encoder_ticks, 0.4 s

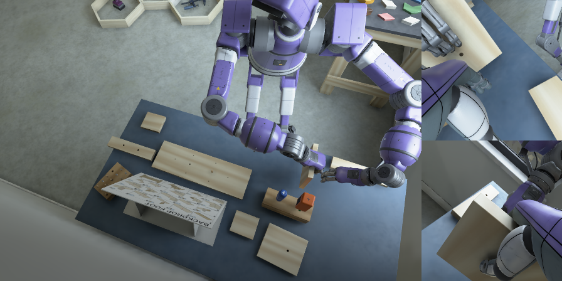R joints 106 13 -92 89 87 -49 -14, 459 143 136, 0 0 -100, 6 100 0, 14, tips 15 30 124, 21 60 126, 4 59 125, -13 57 122. L joints 90 56 -78 75 117 -74 -93, 482 277 62, 0 0 -100, 19 98 0, 96, tips 15 12 123, 21 -105 125, 4 -106 125, -13 -107 122. Torso joints 419. Base. Camera 854 -122 1194, -40 -12 -91, -13 99 -8
3250,2197,1002,3058,3042,1493,1891,14,15,30,124,21,60,126,4,59,125,-13,57,122,3067,2689,1158,2899,3376,1206,986,96,15,12,123,21,-105,125,4,-106,125,-13,-107,122,419,0,0,2048

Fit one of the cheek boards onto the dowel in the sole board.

3271,2200,1012,3070,3054,1478,1901,0,15,48,118,20,50,122,4,54,123,-13,54,121,3069,2691,1159,2901,3375,1205,988,96,15,12,124,20,-106,124,4,-107,125,-13,-107,122,418,0,0,2048
